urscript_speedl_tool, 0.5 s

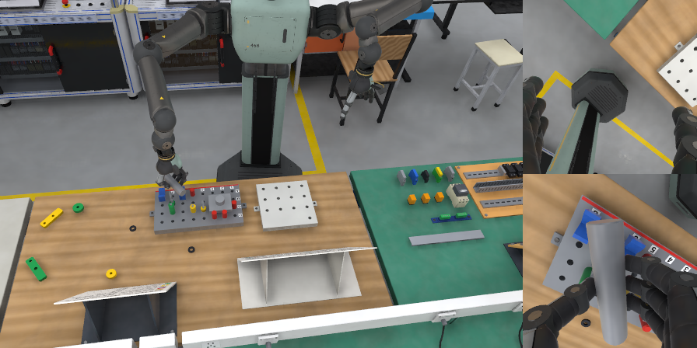R -287 1235 978, 1 100 0, 73 0 68, 23, tips 0 -20 144, 23 20 146, 0 20 146, -23 20 146. L 395 1024 1203, 0 100 0, -69 0 -72, 126, tips 0 76 145, 23 -74 147, 0 -74 147, -23 -74 147. Base. Camera 1379, 3 77 64, 100 -4 0

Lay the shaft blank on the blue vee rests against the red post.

speedl(in_tool([-0.004, -0.001, 0.002, 0.00, 0.00, 0.00]), a=5) # right
rq_move(239) # right
set_thumb([0.000, 0.000, 0.000]) # right
set_index([0.000, 0.000, 0.000]) # right
set_middle([0.000, 0.000, 0.000]) # right
set_ring([0.000, 0.000, 0.000]) # right
speedl(in_tool([0.005, 0.002, 0.002, 0.00, 0.00, 0.00]), a=5) # left
rq_move(0) # left
set_thumb([0.000, 0.000, 0.000]) # left
set_index([0.000, 0.000, 0.000]) # left
set_middle([0.000, 0.000, 0.000]) # left
set_ring([0.000, 0.000, 0.000]) # left
set_base([-0.024, 0.002, -0.081])
